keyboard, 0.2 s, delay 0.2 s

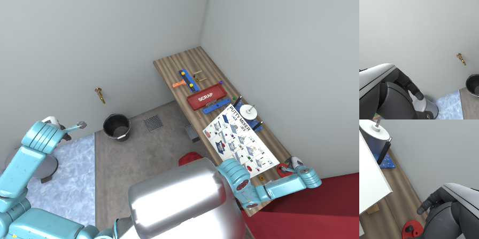R 679 926 201, -2 100 -2, 59 3 80, 33, tips 16 14 125, 15 80 126, 7 43 75. L -390 622 243, -3 100 2, 74 3 -67, 14, tips 15 -26 124, 15 -67 125, 7 -43 74. Base. Camera 1107, 7 88 46, 100 -8 0

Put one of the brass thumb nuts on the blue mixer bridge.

R> a18 f35 s14 i1 q2 L> x1
